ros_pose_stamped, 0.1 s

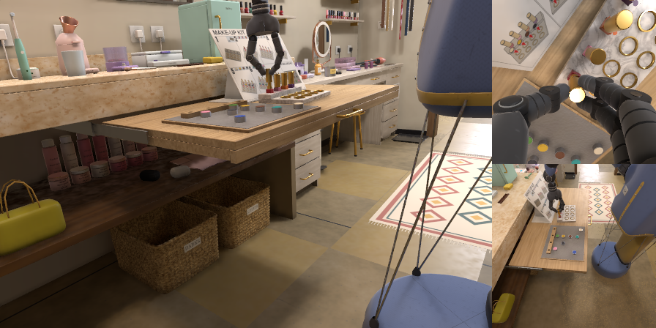R 645 -143 929, -6 -4 -100, -93 -37 7, 8, tips 0 -16 175, 15 15 178, -15 14 178. Base. Camera 164 985 987, 44 -84 -31, -89 -44 -7
pose: {position: {x: 0.6452, y: -0.1429, z: 0.9294}, orientation: {x: 0.827, y: -0.562, z: -0.013, w: 0.031}}
gripper: {position: 0.0080}
thumb: {thumb_x: 0.0000, thumb_y: -0.0163, thumb_z: 0.1755}
index: {index_x: 0.0152, index_y: 0.0146, index_z: 0.1778}
middle: {middle_x: -0.0152, middle_y: 0.0138, middle_z: 0.1775}
base: {forward: 0.0000, left: 0.0000, turn_left: 0.000}

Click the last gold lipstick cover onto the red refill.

pose: {position: {x: 0.6443, y: -0.1432, z: 0.9131}, orientation: {x: 0.827, y: -0.562, z: -0.013, w: 0.029}}
gripper: {position: 0.0000}
thumb: {thumb_x: 0.0000, thumb_y: 0.0070, thumb_z: 0.1641}
index: {index_x: 0.0152, index_y: -0.0048, index_z: 0.1694}
middle: {middle_x: -0.0152, middle_y: -0.0046, middle_z: 0.1694}
base: {forward: 0.0000, left: 0.0001, turn_left: 0.000}
